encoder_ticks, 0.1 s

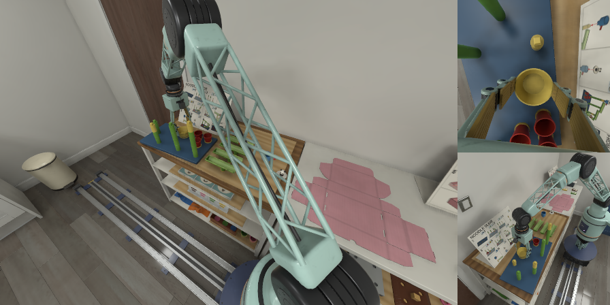R joints -11 51 71 0 57 -18, 970 177 78, 0 0 -100, 48 -88 0, 88. Torso joints 31. Base. Head -20 43. Camera 58 182 666, 69 -25 -68, -34 -94 0
1927,2630,2860,2048,2700,1842,88,31,0,0,2048,1821,2538

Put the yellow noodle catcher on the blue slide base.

1927,2634,2861,2049,2696,1841,86,31,0,0,2048,1821,2538
